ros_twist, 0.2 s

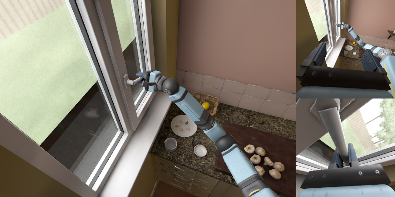R 701 -668 1512, 99 -10 -5, 1 -40 92, 16. L 391 66 1717, 26 -96 -7, -96 -25 -11, 94. Camera 329 -121 2085, 35 -57 -75, -89 -44 -9

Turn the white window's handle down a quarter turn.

right_twist: {linear: {x: -0.001, y: 0.044, z: -0.066}, angular: {x: 0.72, y: 0.04, z: -0.01}}
right_gripper: {position: 0.000}
left_twist: {linear: {x: 0.000, y: 0.000, z: 0.000}, angular: {x: 0.00, y: 0.00, z: 0.00}}
left_gripper: {position: 0.094}
